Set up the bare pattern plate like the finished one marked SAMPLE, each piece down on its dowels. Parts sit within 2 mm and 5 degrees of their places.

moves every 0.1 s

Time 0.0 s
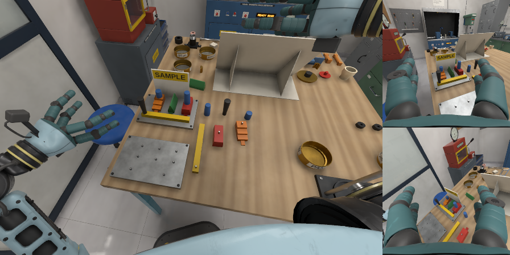C554 R536531338435529571576534555112t519434631i519566631m481566631r481434631e617566266 L435574318549507587587502451112t519566631i519434631m481434631r481566631e445618223

R499499498 L499500499
R499498499 L499498499
R499494499e500494500 L499494499e500494500
R499488499e500488500 L499488498e500488500
R499480498e500481500 L500481498e501480499
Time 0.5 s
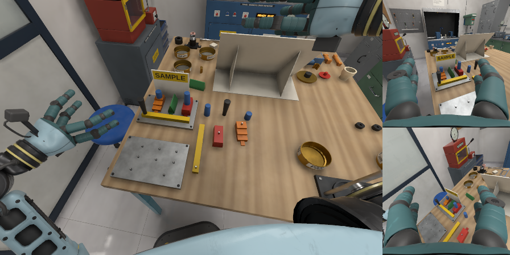C554 R536531338435529571576534555112t519434631i519566631m481566631r481434631e617566266 L435574318549507587587502451112t519566631i519434631m481434631r481566631e445618224

R499474498e500475500 L500474498e500476500
R500468498e501469501 L500468499e497473503
R500467498e501468501 L499467499e497473503
R499467499e501468501 L499468499e497473503
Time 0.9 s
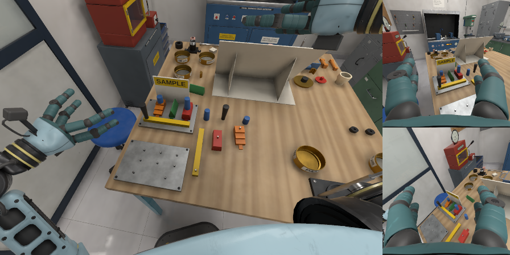C554 R536530338436529571576535555112t519434631i519566631m481566631r481434631e617565267 L435572318549507587587502451112t519566631i519434631m481434631r481566631e444618224

R499471499e500472501 L499472499e500473501
R499472498e500473500 L499472498e500473500
R499472498e500473500 L499472498e500473500
R499473498e500473500 L499473498e501473499
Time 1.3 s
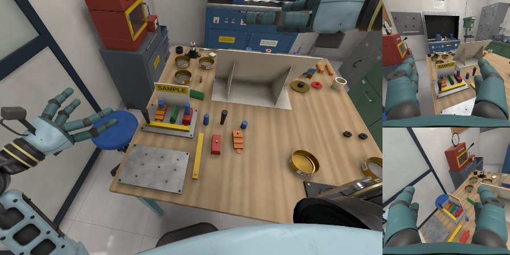C554 R536529338435529571576535555112t519434631i519566631m481566631r481434631e618565267 L435572318549507587587502451112t519566631i519434631m481434631r481566631e444618224

R499472498e500473500 L499473499e501473500
R499472498e500473500 L499473499e500473500
R499473498e500474500 L499473499e500473499
R499472499e500472500 L500472499e500472500
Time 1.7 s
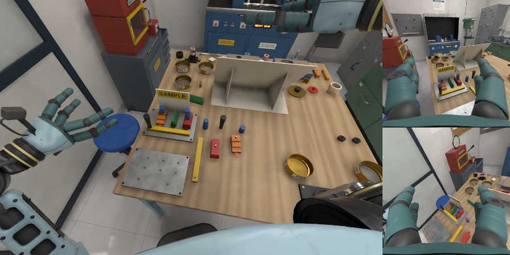C554 R536529337435529571576534555112t519434631i519566631m481566631r481434631e618565267 L435572318549507587587502451112t519566631i519434631m481434631r481566631e444618225

R499472499e500473500 L500472498e501472499
R499471498e500472500 L499472498e501472500
R499472498e500473500 L499472498e500472500
R499473498e500473499 L499473499e500472500
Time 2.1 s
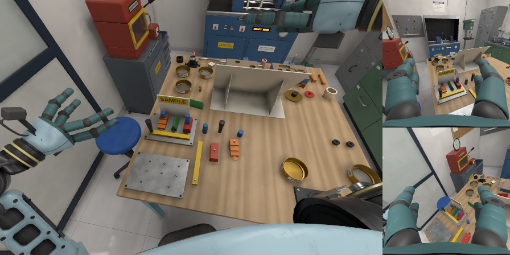C554 R536529337435529571576534555112t519434631i519566631m481566631r481434631e617565267 L435572318549507587587502451112t519566631i519434631m481434631r481566631e444618224

R499472498e500473499 L499473499e500472500
R499474498e500474499 L499475499e502472498
R499478498e499478498 L499478498e504473496
R499485499 L499485498e503480496
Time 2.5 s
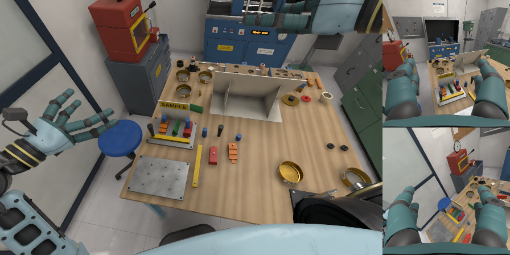C554 R536530337436529571576534555112t519434631i519566631m481566631r481434631e617565266 L435573318549507587587502451112t519566631i519434631m481434631r481566631e445618224

hold
hold
hold
hold
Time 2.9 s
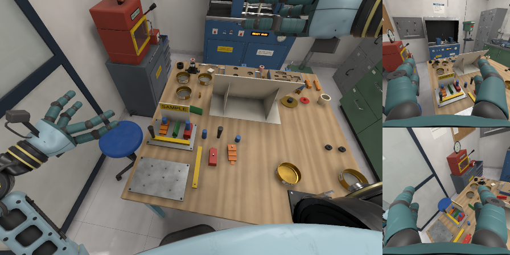C554 R536531338435529571576534555112t519434631i519566631m481566631r481434631e617566266 L435574318549507587587502451112t519566631i519434631m481434631r481566631e445618223

hold
hold
B501500502
B505501512
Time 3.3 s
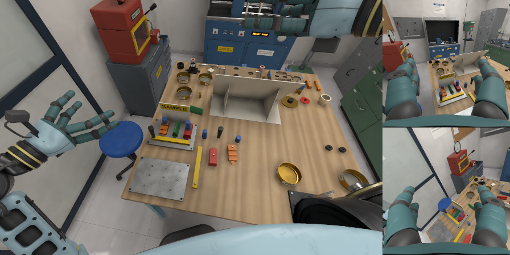C554 R536531338435529571576534555112t519434631i519566631m481566631r481434631e617566266 L435574318549507587587502451112t519566631i519434631m481434631r481566631e445618224

B511502528
L498500501 B517503544
B521504556
R496500503 B525505564
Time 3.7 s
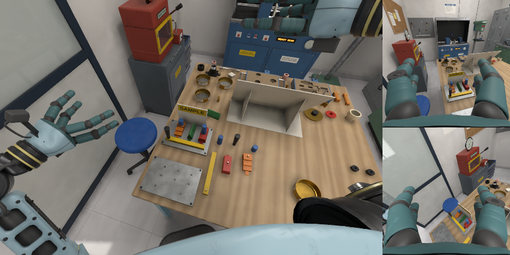C554 R536531338435529571576534555112t519434631i519566631m481566631r481434631e618566262 L435574318549507587587502451112t519566631i519434631m481434631r481566631e445618224

B526505566
B525505564
B521505556
B517503544
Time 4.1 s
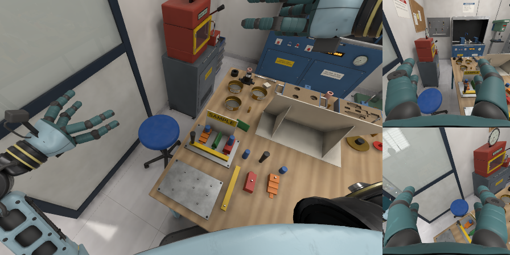C554 R536531337436530570576535555112t519434631i519566631m481566631r481434631e619566262 L435574317549507587587502451112t519566631i519434631m481434631r481566631e446618222

B511502529
hold
hold
hold
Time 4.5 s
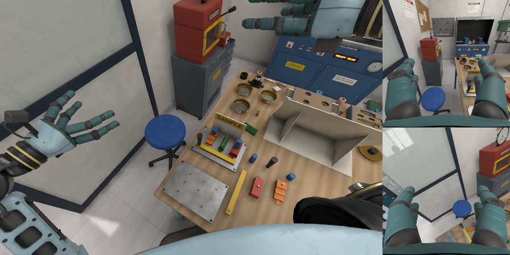C554 R536531337436529571576534555112t519434631i519566631m481566631r481434631e617566266 L435574317549507587587502451112t519566631i519434631m481434631r481566631e445618223

hold
hold
hold
hold
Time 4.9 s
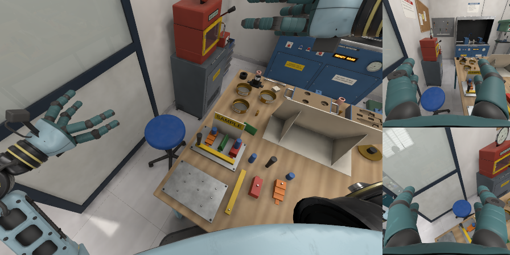C554 R536531338435529571576534555112t519434631i519566631m481566631r481434631e617566266 L435574318549507587587502451112t519566631i519434631m481434631r481566631e445618223

hold
hold
hold
R496500497500499501500
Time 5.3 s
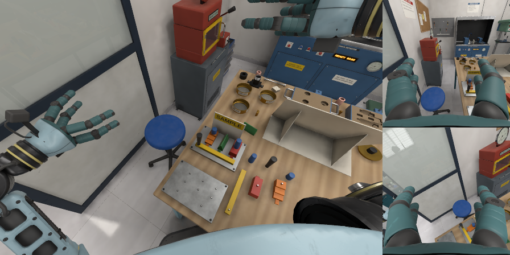C554 R536531337435529571576535555112t519434631i519566631m481566631r481434631e617566266 L435574318549507587587502451112t519566631i519434631m481434631r481566631e445618223

R489501496498495503500
R479501491496490506500
R469501485494485510500
R460499478491480516500e497501507
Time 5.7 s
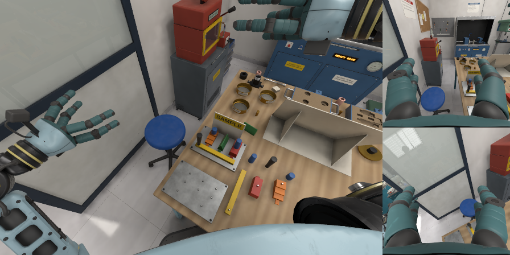C554 R529531335426527561566543561112t519434631i519566631m481566631r481434631e617565267 L435574318549507587587502451112t519566631i519434631m481434631r481566631e445618223

R453496472487476521500e496502511
R450491468483474527500
R451486468478474532500 L499500499
R456480472473476538500
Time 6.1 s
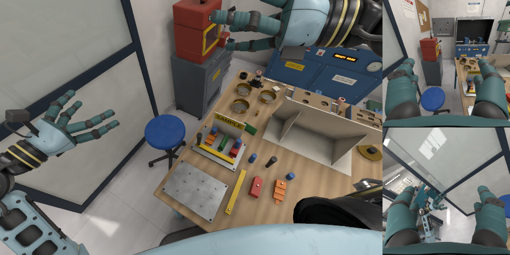C554 R512528325406511534531570564112t519434631i519566631m481566631r481434631e616565270 L435574318549507587587502451112t519566631i519434631m481434631r481566631e445618223

R464477482466480542500e494502513
R473478498459486543500e494502514
R482487520451494542500e494500514
R489504542444504538500e494499514
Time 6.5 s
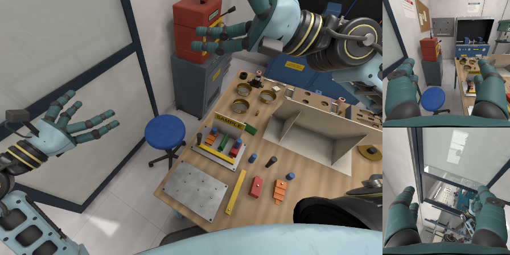C554 R504521325406476523482595526112t519434631i519566631m481566631r481434631e615565275 L435574318549507587587502451112t519566631i519434631m481434631r481566631e445618223

R495531560438513532500e495498512
R500564570432521523500e497496510
R507603570427528511500e498495508
R519645561422534497500e498494507
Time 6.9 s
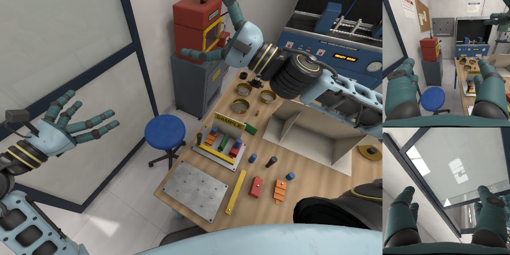C554 R504542348422484560455581463112t519434631i519566631m481566631r481434631e613565278 L435574318549507587587502451112t519566631i519434631m481434631r481566631e445618223

R537678538420539483500e499495505
R558692506422540470500e498496504
R576684472427537460500e499500502
R587661443433531454500e498504502
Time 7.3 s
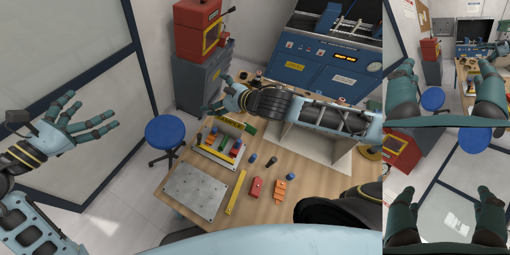C554 R524604352460561568449547428112t519434631i519566631m481566631r481434631e613564279 L435574317549507587587502451112t519566631i519434631m481434631r481566631e445618223

R591631422439524453500
R588599411444518454500
R582570408449512457500
R572544412454508461500
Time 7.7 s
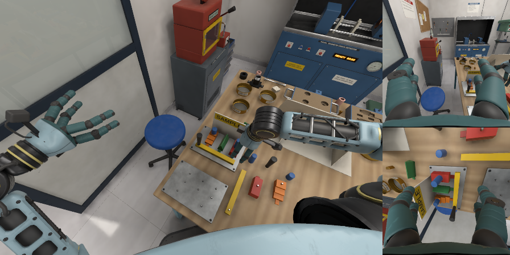C554 R553637324509597521450523416112t519434631i519566631m481566631r481434631e613565278 L435574318549507587587502451112t519566631i519434631m481434631r481566631e445618223

R561525421459504466500
R550511433465502472500
R538503446471501478500
R527498461479501484500
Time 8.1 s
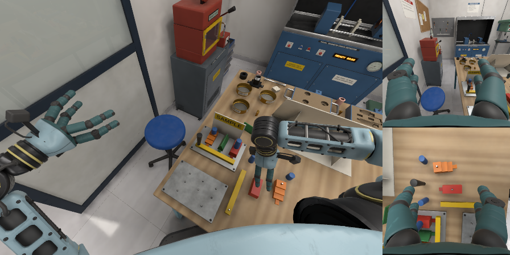C554 R569641302538591484452504412112t519434631i519566631m481566631r481434631e613567278 L435574318549507587587502451112t519566631i519434631m481434631r481566631e445618223

R516497476487500489500
R508498488493500494500
hold
R500499497
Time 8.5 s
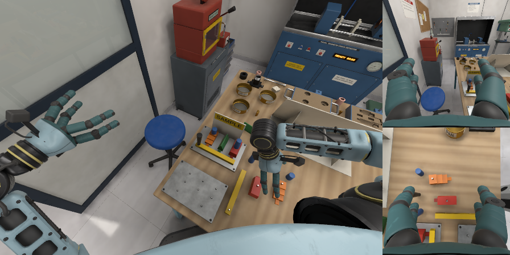C554 R572641297544587476452500412112t519434631i519566631m481566631r481434631e612568278 L435574318549507587587502451112t519566631i519434631m481434631r481566631e445618223

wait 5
R499499498
hold
hold
hold
